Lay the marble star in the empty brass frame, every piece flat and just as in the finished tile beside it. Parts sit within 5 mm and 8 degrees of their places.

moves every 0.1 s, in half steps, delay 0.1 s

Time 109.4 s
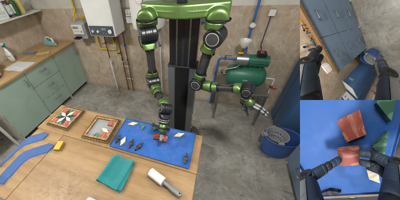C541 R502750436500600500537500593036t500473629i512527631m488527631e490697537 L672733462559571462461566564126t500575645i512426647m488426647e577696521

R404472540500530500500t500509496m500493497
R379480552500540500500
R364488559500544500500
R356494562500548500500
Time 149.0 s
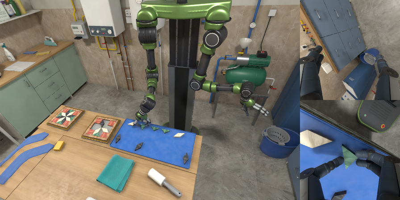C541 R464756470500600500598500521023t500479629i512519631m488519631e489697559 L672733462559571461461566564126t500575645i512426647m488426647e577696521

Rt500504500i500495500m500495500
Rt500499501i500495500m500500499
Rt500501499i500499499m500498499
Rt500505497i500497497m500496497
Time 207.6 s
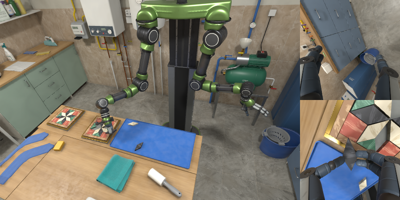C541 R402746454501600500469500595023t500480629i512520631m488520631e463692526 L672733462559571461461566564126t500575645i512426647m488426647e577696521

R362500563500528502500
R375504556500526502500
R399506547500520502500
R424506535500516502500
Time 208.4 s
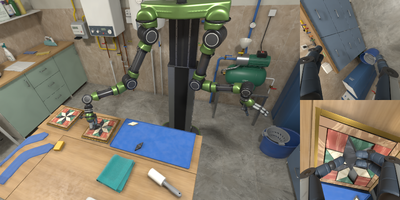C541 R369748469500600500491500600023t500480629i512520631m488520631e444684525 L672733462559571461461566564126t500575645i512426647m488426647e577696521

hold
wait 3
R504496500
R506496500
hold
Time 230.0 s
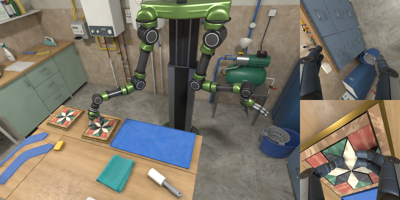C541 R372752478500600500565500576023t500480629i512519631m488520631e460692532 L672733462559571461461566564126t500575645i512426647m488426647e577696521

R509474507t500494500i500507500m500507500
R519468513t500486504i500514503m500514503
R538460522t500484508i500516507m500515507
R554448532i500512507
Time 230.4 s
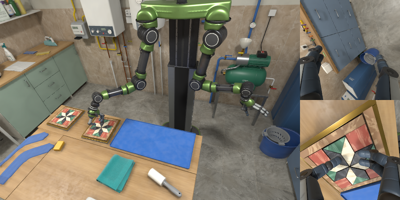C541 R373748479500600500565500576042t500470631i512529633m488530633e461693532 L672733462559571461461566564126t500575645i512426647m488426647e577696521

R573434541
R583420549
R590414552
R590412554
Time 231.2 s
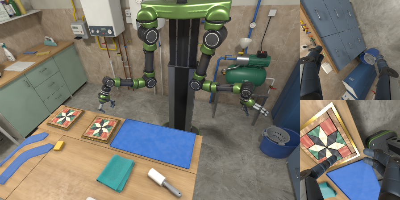C541 R398724493499600499565501576060t500461637i512538639m488538638e481698543 L672733462559571461461566564126t500575645i512426647m488426647e577696521

R525478516
hold
hold
R500498502
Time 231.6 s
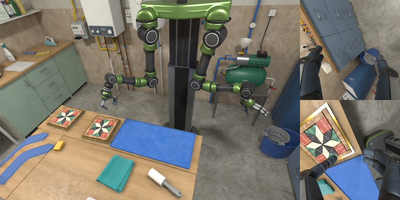C541 R402720496500600500565500576060t500461637i512538639m488538638e485698545 L672733462559571461461566564126t500575645i512426647m488426647e577696521

hold
hold
hold
hold
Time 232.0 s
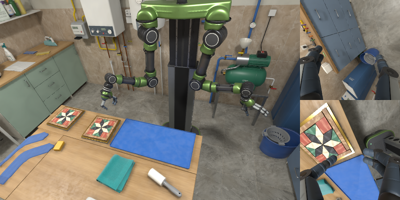C541 R402720496500600500565500576060t500461637i512538639m488538638e485698545 L672733462559571461461566564126t500575645i512426647m488426647e577696521

hold
hold
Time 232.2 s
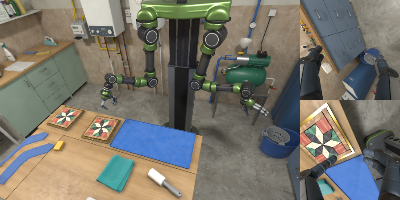C541 R402720496500600500565500576060t500461637i512538639m488538638e485698545 L672733462559571461461566564126t500575645i512426647m488426647e577696521

hold
R500500502
done
